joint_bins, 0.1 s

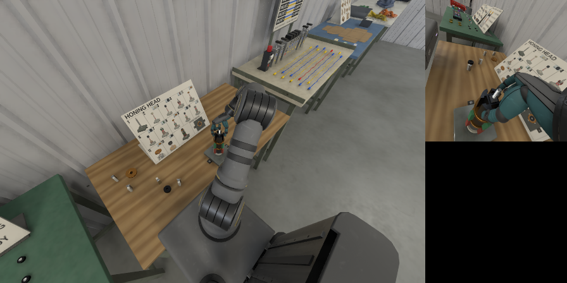R joints 73 39 18 88 22 80 -103, 313 -269 173, -24 24 -94, 71 70 0, 28, tips 12 11 105, 12 65 105, 6 38 53. Torso joints 576. Base. Camera -9 104 760, 42 -43 -80, -72 -70 0

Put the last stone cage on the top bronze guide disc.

128 128 128 129 128 127 127 44 127 114 131 126 141 131 128 128 128 128 128 128 128
